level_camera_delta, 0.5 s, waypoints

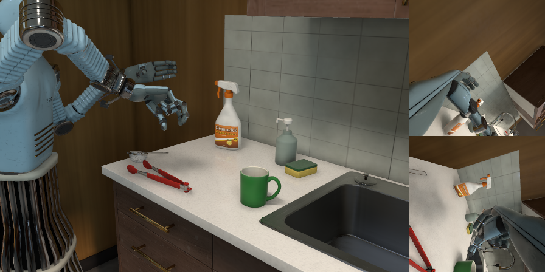R -99 331 1207, 45 79 -41, 72 -5 69, 55, tips 16 53 128, 26 125 127, 7 125 127, -9 63 72, -20 60 62. L -180 218 1613, 49 -5 -87, -86 16 -49, 108, tips 16 -23 126, 25 -155 127, 7 -155 127, -11 -156 122, -28 -156 103. Camera 523, 0 30 96, 100 0 0

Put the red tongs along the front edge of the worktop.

done
